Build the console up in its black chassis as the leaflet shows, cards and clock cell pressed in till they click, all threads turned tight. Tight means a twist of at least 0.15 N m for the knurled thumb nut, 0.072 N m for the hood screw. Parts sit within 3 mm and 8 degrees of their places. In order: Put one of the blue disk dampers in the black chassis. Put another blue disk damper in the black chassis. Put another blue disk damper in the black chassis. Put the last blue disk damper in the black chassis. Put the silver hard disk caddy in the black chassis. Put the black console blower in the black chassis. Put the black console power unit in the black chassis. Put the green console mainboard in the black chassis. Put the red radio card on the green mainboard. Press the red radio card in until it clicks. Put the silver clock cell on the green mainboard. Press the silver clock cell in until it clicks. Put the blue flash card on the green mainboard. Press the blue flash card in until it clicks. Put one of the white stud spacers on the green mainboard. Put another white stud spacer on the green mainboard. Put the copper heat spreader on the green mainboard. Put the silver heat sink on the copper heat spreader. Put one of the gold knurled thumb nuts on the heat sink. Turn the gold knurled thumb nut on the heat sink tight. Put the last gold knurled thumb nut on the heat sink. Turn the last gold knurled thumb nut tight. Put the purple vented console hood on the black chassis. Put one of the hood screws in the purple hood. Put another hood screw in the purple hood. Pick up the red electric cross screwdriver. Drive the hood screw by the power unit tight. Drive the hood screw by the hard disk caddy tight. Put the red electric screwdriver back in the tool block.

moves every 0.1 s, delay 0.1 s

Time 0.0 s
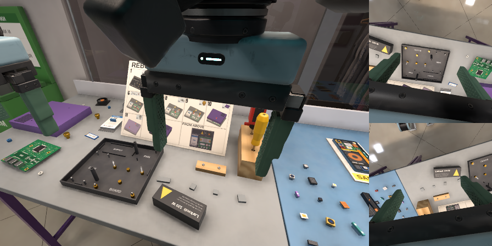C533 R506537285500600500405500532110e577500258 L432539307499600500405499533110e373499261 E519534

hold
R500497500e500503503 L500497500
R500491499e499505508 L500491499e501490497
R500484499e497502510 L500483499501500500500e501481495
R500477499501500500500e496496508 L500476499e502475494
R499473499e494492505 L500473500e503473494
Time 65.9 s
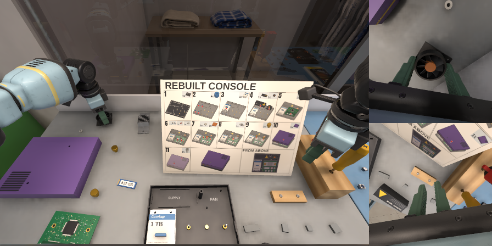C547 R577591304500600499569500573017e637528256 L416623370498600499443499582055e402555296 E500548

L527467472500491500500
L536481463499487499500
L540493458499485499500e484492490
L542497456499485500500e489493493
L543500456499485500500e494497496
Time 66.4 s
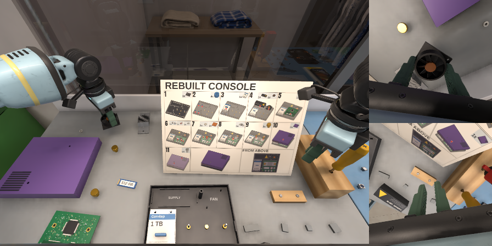C547 R577592304500600499569500573017e637528256 L433611353498600501427498568055e390547290 E500547

L544501455499485499500e498500499
L543500456499485499500e503499502
L543500456499484500500
L544500456499484500500
L545501456499484499500
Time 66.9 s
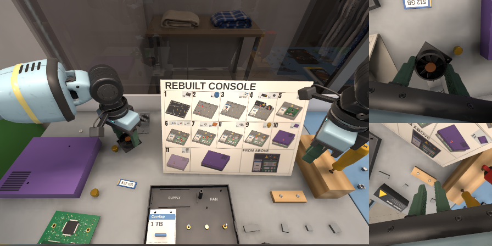C547 R577591304500600499569500573017e637527256 L456611329497600501410497544055e390545290 E500547

L548501460500483499500
L552500464500482500500e534501518
L554499469499481500500e542500520
L555500473500481500500e547502519
L555501474500480499500e549504516
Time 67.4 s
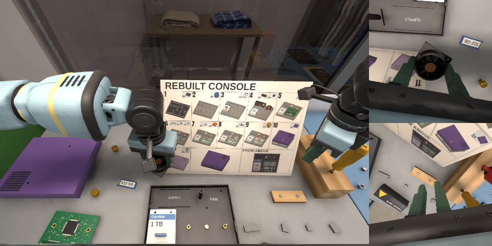C547 R577591304500600499569500573017e637527256 L483611310498600501401498513055e406546298 E500547

L555499475500480499500
L555499475500480499500
L554500475500481500500
L547500478500483500500
L539501482500486499500
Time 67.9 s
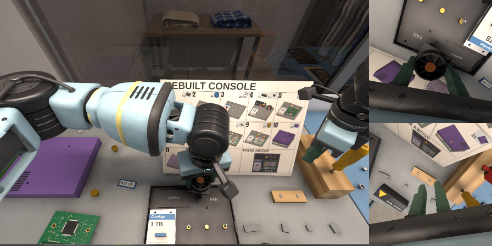C547 R577591304500600499569500573017e637527256 L513611296498600501403498477055e435549304 E500547

L524508489500491499500e524504498
L510517495
L502522499
L500522500
L499514501
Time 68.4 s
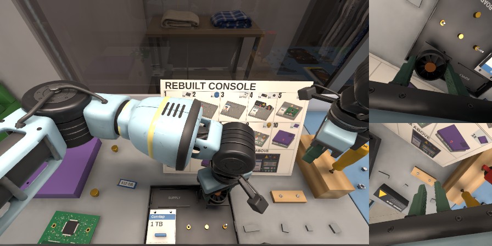C547 R577591304500600499569500573017e637527256 L522618292498600501406499466055e447553303 E500547

hold
L500500500
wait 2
L500502500500499500500
L500504500
L500507500
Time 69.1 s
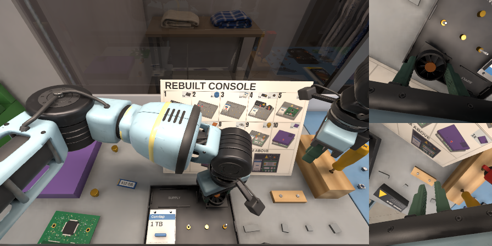C547 R577591304500600499569500573017e637527256 L522621292499600502406499466055e447555303 E500548

L500508500
L500509499
L500509500
L500506500
hold
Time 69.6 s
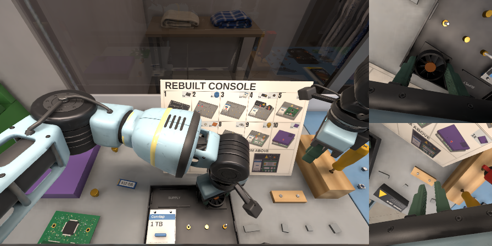C547 R577591304500600499569500573017e637527256 L522625292498600502406499466055e447558303 E500548

hold
L500504500
L500507500500500499510
L500506500500500499505
L500502500500500500500
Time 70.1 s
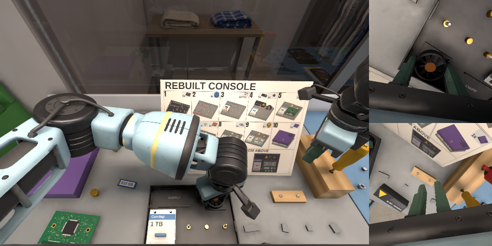C547 R577591304500600499569500573017e637527256 L522628292499600502406500466062e447559303 E500547

hold
L500498500
L500491500
L500482500e499487502
L500467500e499478503
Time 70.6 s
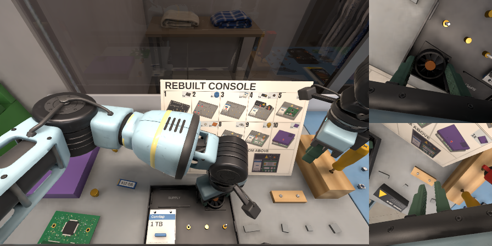C547 R577591304500600499569500573017e637527256 L522625292499600502406500466060e447559303 E500548

L498454501
L490454500
L480462499
L465477499
L451490499
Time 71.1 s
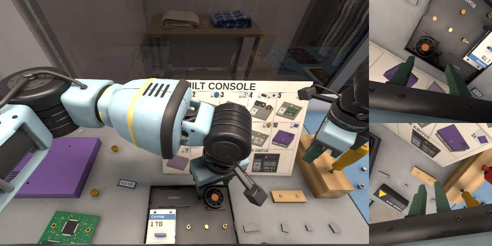C547 R577591304500600499569500573017e637528256 L516604292499600502406500466060e441547304 E500548

L444497498e445495496
L443499498e444495491
L443501498e443497486
L445501498
L456501498
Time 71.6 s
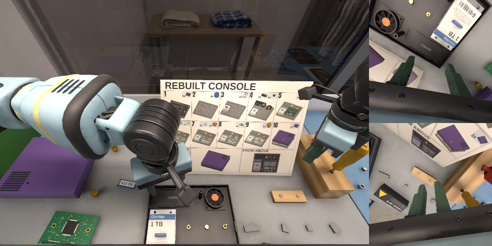C547 R577591304500600499569500573017e637527256 L486603291500600502406500466060e412544301 E500547

L469502499
L484506499
L494510500
L499508500500500501500
hold
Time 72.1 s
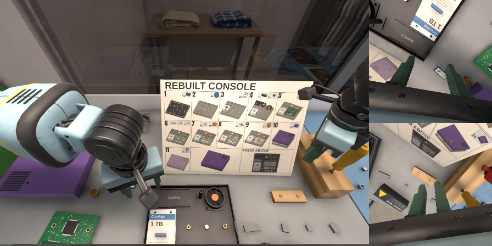C547 R577591304500600499569500573017e637527256 L474606291499600501406500466060e397546294 E500547

hold
hold
B497500500
B488500500
B475500500
B461501500
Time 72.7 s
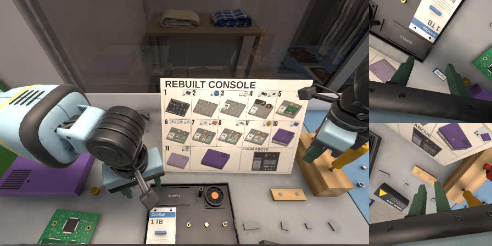C548 R577591303500600499569500573017e637527255 L474606290499600501406499466060e398546293 E500548

B450501500
B443501500
L500500499 B439501500
B438501500
B440501500
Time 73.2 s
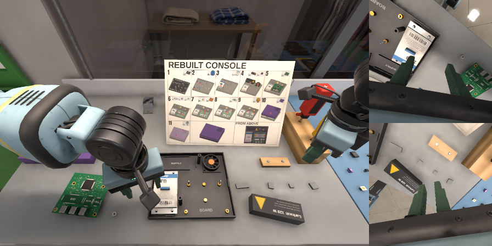C547 R577591304500600499569500573017e637527259 L474606291499600501406499466060e398546298 E500548

B444501500
B452500500
B462500499
B474500499
B488501500
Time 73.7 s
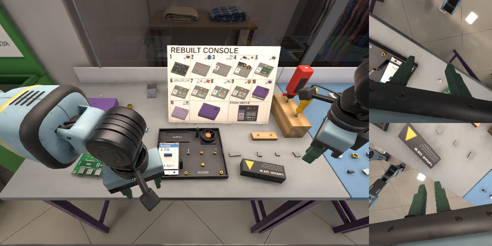C547 R577591304500600500569500573017e637528258 L474606291499600502406499466060e398546297 E500547

hold
hold
hold
hold
hold
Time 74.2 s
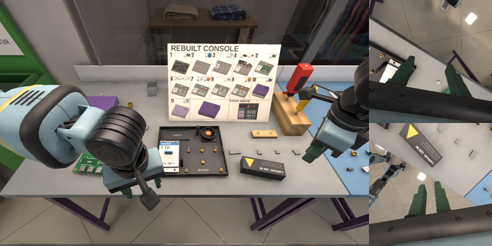C547 R577591304500600499569500573017e637527255 L474606291499600501406499466060e398546294 E500548

hold
hold
hold
hold
R493500505500492500512
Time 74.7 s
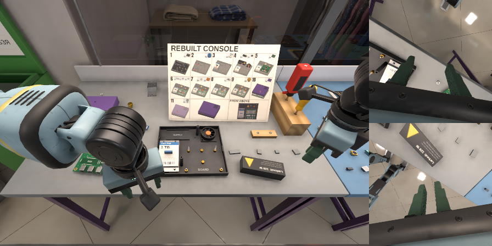C547 R577591304500600499569500573017e637527256 L474606291499600501406499466060e398546295 E500548

R485503512500483500539
R475514520500472500500
R469527525500466500533
R474543520500471500500e476508536
R484553512501482501500e484515525
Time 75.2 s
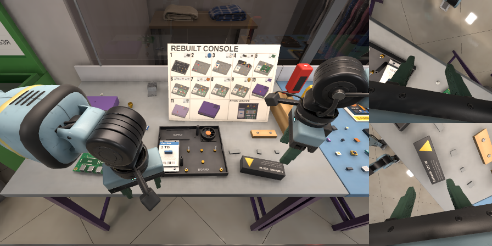C547 R566600312501600499532501595064e629527268 L474606291499600501406499466060e398546295 E500548

R494546505501492501500
R499531501
R500514500
hold
hold
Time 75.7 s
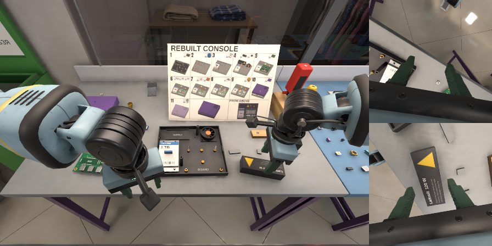C547 R563617314500600500521500598064e624533276 L474606291499600501406499466060e398546295 E500547

hold
R500508500
R500517501
R501521500
R500519500
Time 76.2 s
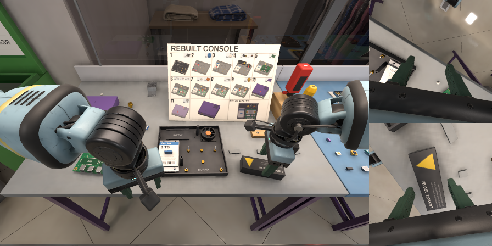C547 R563621314500600500521500598064e624535277 L474606291499600501406499466060e398546295 E500547

R500511500
hold
R500500500
R500500500500500500470
hold
hold
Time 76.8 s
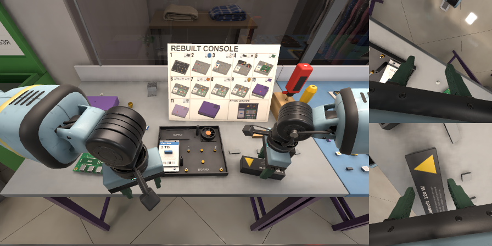C547 R563625314500600500522500598057e623538278 L474606291499600501406499466060e398546295 E500547

hold
hold
hold
R500491500
R499481501500501500500
R493466504500508500500e498482499
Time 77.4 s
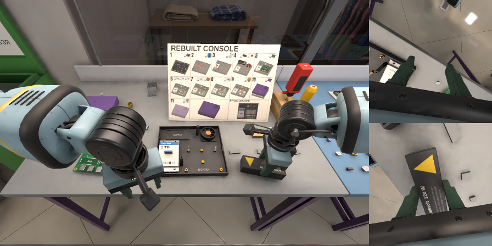C547 R563623314500600500522500598046e623537278 L474606291499600501406499466060e398546295 E500548

R485457507500517500500e493477503
R476464513500528500500e484482512
R469479517500537500500e474488521
R465491519500541500500e468492525
R464496519501542500500e467495524
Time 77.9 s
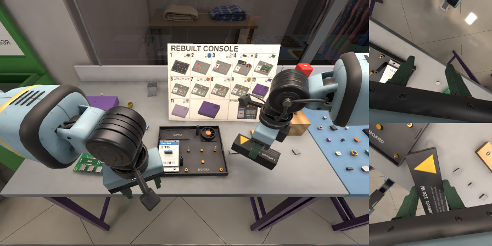C547 R552607320500600499564501577046e617528282 L474606290499600501406499466060e398546295 E500548

R464499518500542500500e467497522
R465499518500542501500e466498520
R465498519501542501500e465498518
R465499519501542500500e464500517
R465500518500542500500e462501516
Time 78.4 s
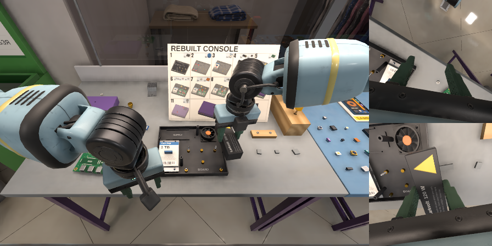C547 R533607331499600500600501509046e599527294 L474606291499600501406499466060e398546295 E500547

R465499519500542500500e462499513
R465498519500542500500e461500511
R465499518500542500500e461502509
R465498519501542500500e459503508
R465500519501542500500e461505505
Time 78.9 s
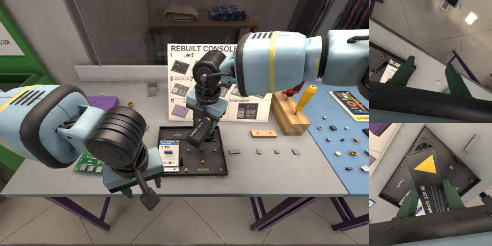C547 R513608341500600499576500435046e577528301 L474606291499600501406499466060e398546295 E500547

R465499518500542501500e458506504
R466498518500541501500
R470499516501537500500
R476502512501529500500
R486508508500517500500
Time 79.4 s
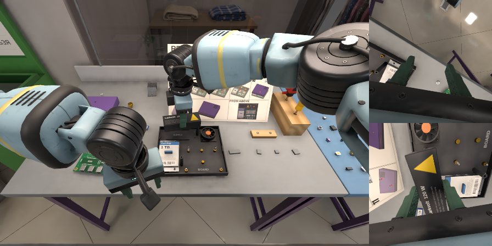C547 R497608350499600499518499402046e555532303 L474606291499600501406499466060e398546295 E500547

R495518503500507500500
R499522501
R500519500
R500511500
hold
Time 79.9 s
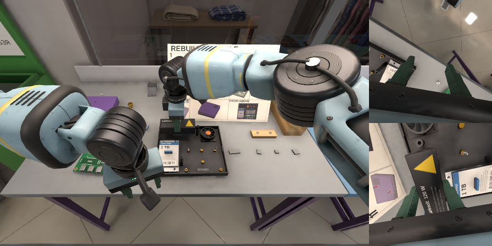C547 R493617352499600500502500400046e549539303 L474606291499600501406499466060e398546295 E500547

hold
hold
R500500499
R500502499501500501500
R500507500
R500511500
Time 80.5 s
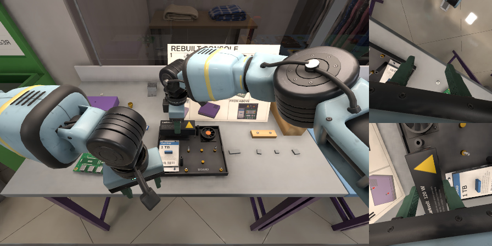C547 R493619352499600501502501400046e549539303 L474606291499600501406499466060e398546295 E500548

R499513499
R499512499
R500506500
hold
R500499500
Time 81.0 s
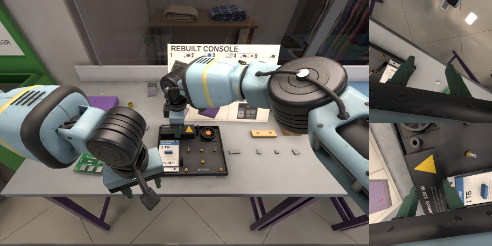C547 R493624351498600501502501400046e548543303 L474606291499600501406499466060e398546295 E500548

hold
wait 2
R500501500500500500510
R500501500500500500506
R500499500 L499500500500500500503
R500490500 L493500503500502500500
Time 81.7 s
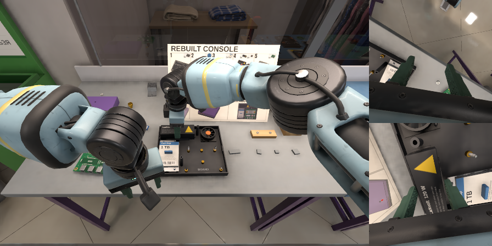C547 R493625352498600501502501400052e548543303 L474606291499600501406499466060e398546295 E500547

R501479499 L484500508500504500508
R505462495500498500500 L471500514500507500500
R511448489499495500500 L460500519500510500514
R522444480500490499500 L455500521500512500500
R532447470500485499500 L455500521500512500511
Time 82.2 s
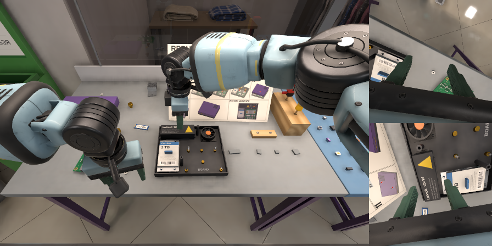C547 R495609349498600501505501400052e554532303 L462606296499600501403499476068e386546287 E500548

R539456463499481500500 L454500521500512501500
R544468459499479500500 L452499522500513501506e473495470
R546483457499478499500 L451502524500513501500
R546493456499478499500e554486479 L451505524501513500503
R546499456499477499500e553492477 L459516519500511500500
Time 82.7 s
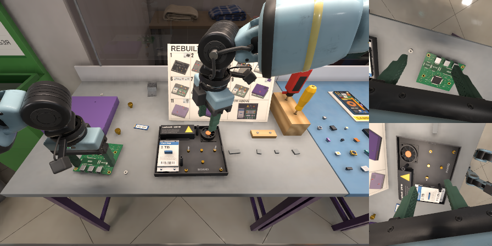C547 R518588328499600501543502410052e583514296 L434607309498600500400498501088e370545271 E500547

R546501456499477499500e551497475 L470528514500508501500
R547501457499478499500e550501472 L483530508
R547501457499478499500e549503468 L494524503
R547500456499477499500 L499514501501501500500
R546500456499478499500
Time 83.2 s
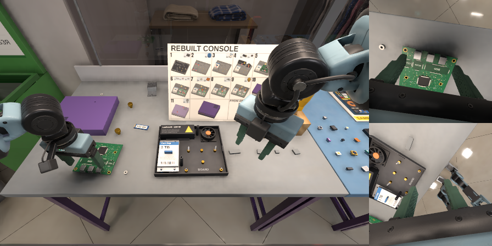C547 R541588307499600501573501431052e611512281 L422619314498600499401498511088e366549265 E500548

R540501461499481499500 L500501500500500500500
R531501470499485499500
R519506482499490499500 L500500500
R508511492
R502509498 L500500500
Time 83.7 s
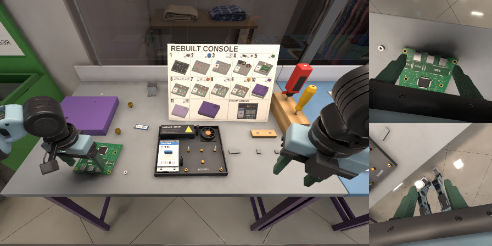C547 R559590289500600501591500458052e630519263 L422620314498600500401498512088e366550265 E500547

R501504500499500500500
hold
R500500500500500500500
hold
L500506501
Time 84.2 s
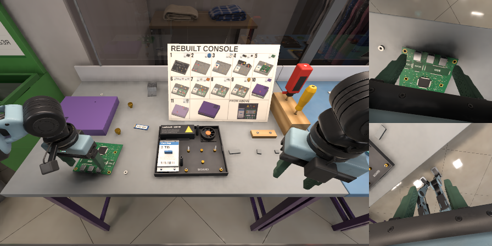C547 R560591289500600500591500458052e631520263 L422620314498600500401498511088e366549265 E500547

L500514501
L500518500
L500518500
L500513501
L500506500
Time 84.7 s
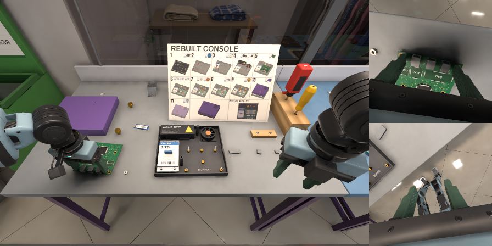C547 R560591289500600500591500458052e631520263 L423627314498600500401498512088e367552266 E500547

hold
L500500500500500500472
hold
hold
hold
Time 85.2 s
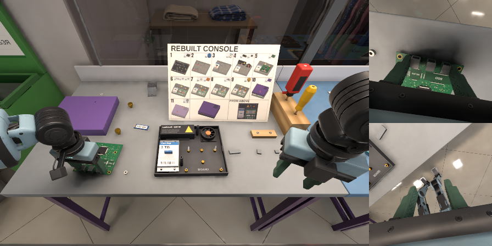C547 R560591289500600500591500458052e631520263 L422628315498600500401498512072e367553266 E500547

hold
hold
L500491500
L502481500
L510468500
L522462500500499500500e507486512
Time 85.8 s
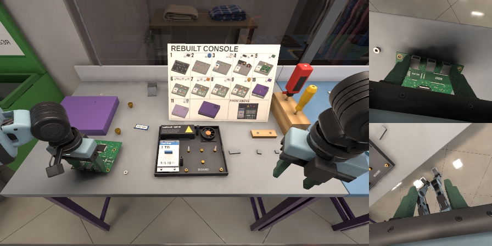C547 R560591289500600500591500458052e631520263 L423623315498600500401498511071e367552266 E500547

L538470501e516487524
L551484500500498500500e526494534
L556494500500498500500e533500538
L559498500500498500500e537502538
L559499500500498500500e542502537
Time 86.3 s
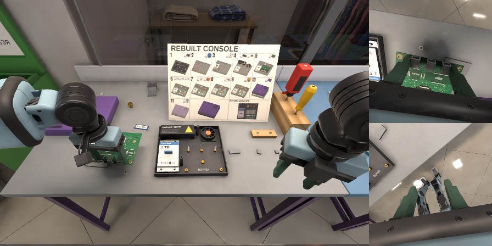C547 R560591289500600500591500458052e631520263 L447612315498600500400498508071e377547279 E500548

L559499500500498500500e545502534
L558500500501498499500e547503529
L558500500501498499500e549503526
L559500500500498499500e552503523
L559500500500498500500e553503519
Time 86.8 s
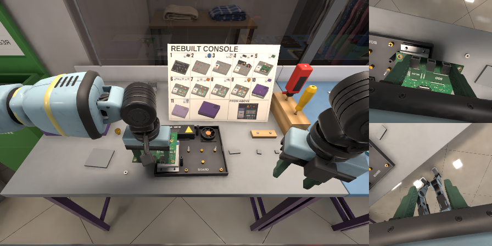C547 R560591289500600500591500458052e631520263 L476612315498600501400498505071e402549297 E500547

L559498501501498500500e555502515
L557500500501498499500e554503511
L553500500501498499500e550502506
L545500500
L529505500500499500500
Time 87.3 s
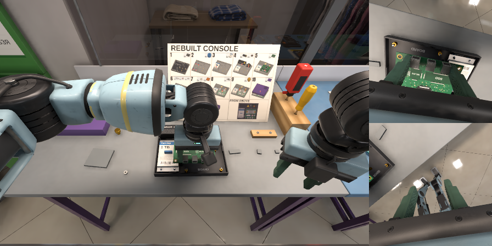C547 R560591289500600500591500458052e631520263 L510612315498600501400498500071e432550304 E500548

L514512500
L504516501
L501517501
L500511500
L500504500
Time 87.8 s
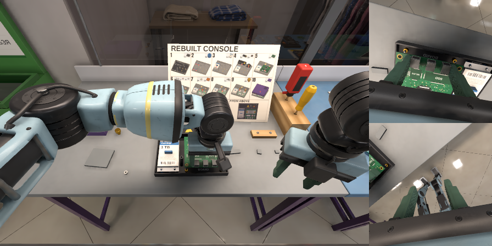C547 R560591289500600500591500458052e631520263 L516619315498600501400498500071e441554304 E500547

L499500500
hold
hold
hold
L500502501
L500504501501500499500
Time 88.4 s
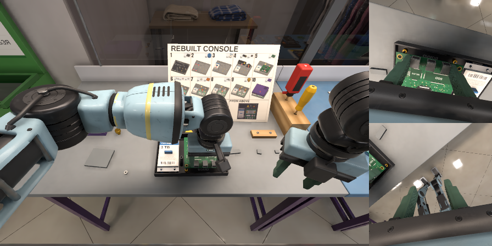C547 R560591289500600500591500458052e631520263 L516619315498600501400498500071e441555304 E500547

L500506500
L499507500
hold
hold
hold
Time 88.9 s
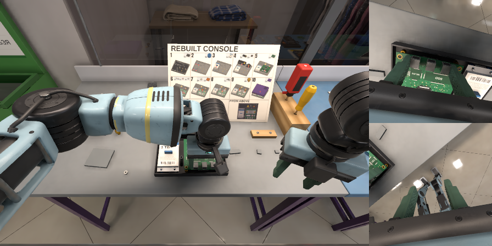C547 R560591289500600500591500458052e631520263 L515622315499600501400499500071e440557304 E500547

hold
L500504500
L500508500
L500510500
L500508500
L500506500
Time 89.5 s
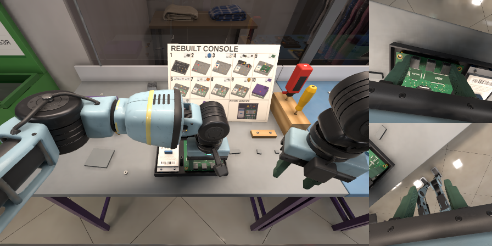C547 R560591289500600500591500458052e631520263 L515624315499600501400499500071e440558303 E500548

hold
hold
L500500500500500500510
L500500500500500500507
hold
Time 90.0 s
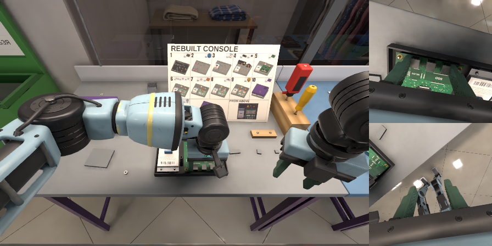C547 R560591289500600500591500458052e631520263 L515626315498600501400498500071e441559303 E500547

hold
R500499500500501500500 L500499500
R500494500500505500500 L500491500e499492502
R500490500500511500491e500493496 L500480500e499486503
R500492500500524500500e499492497 L500464499e497479503
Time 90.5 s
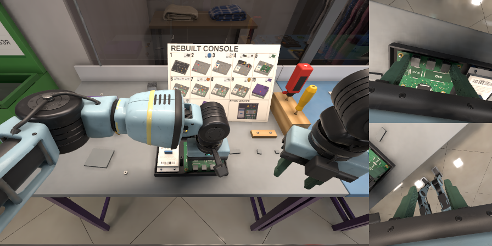C547 R560589289500600500588500453052e631520263 L515623315498600501400498500078e441557303 E500547

R500497500500534500492 L497452499e494474502
R500500500500534500500e501504501 L486456496
R500501500500528500500 L472468491
R500506500500517500500 L457483486
R499509500 L447493483
